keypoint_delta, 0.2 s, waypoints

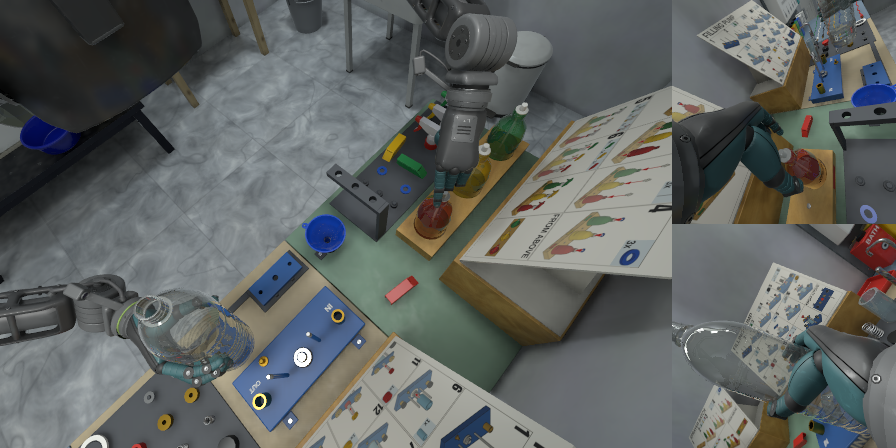R -226 472 49, 96 -9 26, 27 7 -96, 74, tips 12 3 124, 21 92 125, 4 92 125, -12 94 121. L 145 517 319, 0 100 -3, 17 3 99, 53, tips 15 -1 124, 15 -94 127, 6 -44 74, -10 -41 66. Base. Camera 710, -8 91 41, 100 9 0

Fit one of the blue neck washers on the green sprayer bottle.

R500499500503502486496498513t502523500i500486500m501492500r500498500 L482540533496499488497499512t501488487i500507494m500500501r500500499 B500501500
